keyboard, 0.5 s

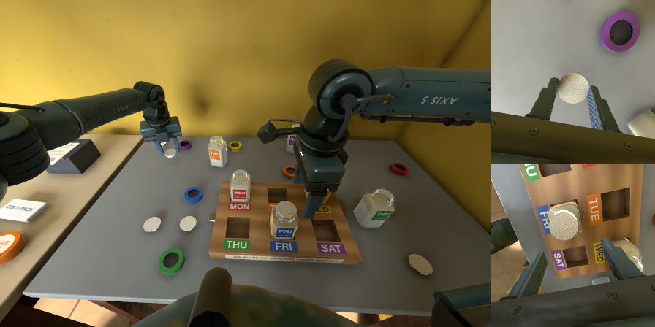R 116 290 237, 0 100 0, 1 0 100, 76. L -267 388 514, -5 99 14, 94 0 35, 41. Base. Head -8 41. Camera 445, 0 66 75, 100 0 0

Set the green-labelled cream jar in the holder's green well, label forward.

R> d134 f4 w25 q3 L> d102 r50 s72 x5
